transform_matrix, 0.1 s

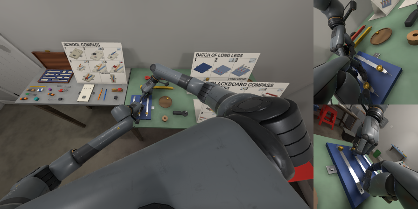R 542 -135 21, -2 14 -99, -14 98 14, 0, tips 35 77 94, 30 110 121, 6 40 65, -13 38 59. L 434 -32 24, 0 1 -100, -68 73 1, 8, tips 17 -29 107, 25 -63 109, 6 -44 74, -13 -40 67. Base. Head -24 61. Camera 109 -26 696, 44 -19 -88, -40 -92 0
right matrix: -0.990 -0.139 -0.019 0.542 -0.141 0.980 0.144 -0.135 -0.001 0.145 -0.989 0.021; gripper: 0.000; thumb: 0.035 0.077 0.094; index: 0.030 0.110 0.121; middle: 0.006 0.040 0.065; ring: -0.013 0.038 0.059
left matrix: -0.734 -0.680 -0.002 0.434 -0.680 0.734 0.010 -0.032 -0.005 0.009 -1.000 0.024; gripper: 0.008; thumb: 0.017 -0.029 0.107; index: 0.025 -0.063 0.109; middle: 0.006 -0.044 0.074; ring: -0.013 -0.040 0.067
base: 0.000 0.000 0.000
head: -0.413 1.073

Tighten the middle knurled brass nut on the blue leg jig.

right matrix: -0.990 -0.139 -0.018 0.542 -0.141 0.981 0.135 -0.136 -0.001 0.136 -0.991 0.019; index: 0.029 0.107 0.122
left matrix: -0.735 -0.678 -0.001 0.434 -0.678 0.735 0.011 -0.032 -0.007 0.009 -1.000 0.024; gripper: 0.002; thumb: 0.017 -0.033 0.107; index: 0.024 -0.058 0.109
